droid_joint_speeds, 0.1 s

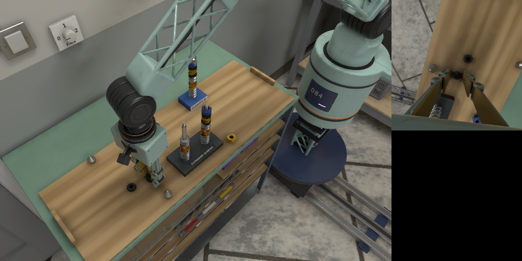R joints 9 51 80 0 50 -20, 936 -147 34, 0 0 -100, 19 -98 0, 42. Torso joints 86. Camera 1145 269 858, -42 -43 -80, -72 69 0

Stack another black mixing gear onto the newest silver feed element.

[-0.01, -0.01, 0.00, 0.00, 0.03, 0.01, 0.87, 0.000]
